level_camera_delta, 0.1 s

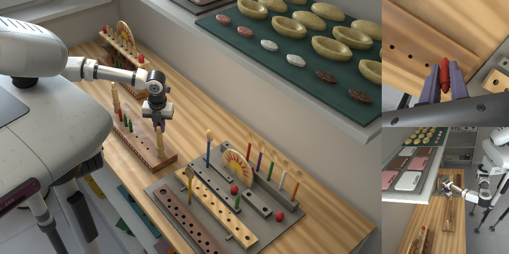R -116 966 1005, 1 100 0, 99 -1 -12, 14. Base. Camera 1101, 0 69 72, 100 0 0

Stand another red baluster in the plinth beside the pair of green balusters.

R447515526501500501486 B500500500
